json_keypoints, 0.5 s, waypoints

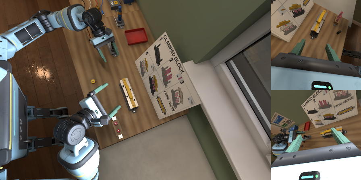R 511 -5 319, 69 54 -49, 33 -83 -46, 99. L 546 257 182, 28 -66 -69, -92 -39 1, 70. Base. Camera 517 -154 919, 16 26 -95, 97 -21 11
{"right": {"points": [428.5, -70.2, 377.6, 491.4, 44.0, 346.8, 530.2, -54.2, 291.9]}, "left": {"points": [512.4, 336.2, 265.5, 504.6, 238.8, 182.5, 587.3, 274.3, 181.9]}, "base": [0.0, 0.0, 0.000]}

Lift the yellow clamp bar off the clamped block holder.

{"right": {"points": [461.6, 45.2, 238.0, 539.9, 119.3, 158.5, 560.5, 2.1, 158.6]}, "left": {"points": [512.2, 336.0, 265.8, 504.4, 238.5, 182.9, 587.1, 274.1, 182.3]}}
